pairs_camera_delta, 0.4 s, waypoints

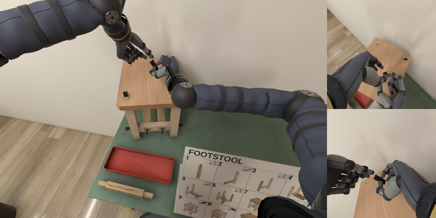R -34 -160 578, -72 -18 67, 54 -75 37, 4, tips 18 33 107, 19 59 108, 6 45 64, -10 42 58, -22 41 52. L -59 -188 544, 68 33 66, 65 15 -75, 11, tips 15 -28 124, 15 -65 125, 6 -44 74, -10 -40 66, -21 -39 59. Base. Head -11 51. Camera 711, 0 -63 -77

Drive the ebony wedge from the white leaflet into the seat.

R: position x=+0 y=+0 z=+0 grip=-3 thumb thumb_x=+0 thumb_y=+3 thumb_z=-2 index index_x=+0 index_y=-4 index_z=-2 middle middle_x=+0 middle_y=+0 middle_z=+0 ring ring_x=+0 ring_y=+0 ring_z=+0 little little_x=+1 little_y=-1 little_z=+1 | L: position x=+15 y=+17 z=+17 rotation rx=-1.9 ry=+0.8 rz=-0.1 grip=-1 thumb thumb_x=+0 thumb_y=+0 thumb_z=+0 index index_x=+0 index_y=+0 index_z=+0 middle middle_x=+0 middle_y=+0 middle_z=+0 ring ring_x=+0 ring_y=+0 ring_z=+0 little little_x=+0 little_y=+0 little_z=+0 | base forward=+0 left=+0 turn_left=+0.0 | head pan=+0.1 tilt=+0.0
